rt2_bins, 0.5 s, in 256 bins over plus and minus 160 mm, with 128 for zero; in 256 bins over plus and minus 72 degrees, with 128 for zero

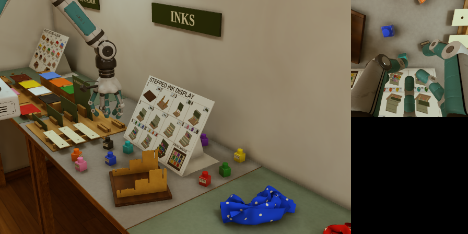R 491 -102 1042, -1 -2 -100, 79 61 -2, 23, tips 0 -18 147, 44 -15 147, 12 17 147, -12 17 147, -44 -14 146. Base. Camera -112 -1412 1617, 53 75 -38, 82 -57 0

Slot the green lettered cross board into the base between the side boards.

0 142 223 143 128 128 112 218 128 128 128 128 128 128 128 128 128 128 128 128 128 128 128 128 128 128
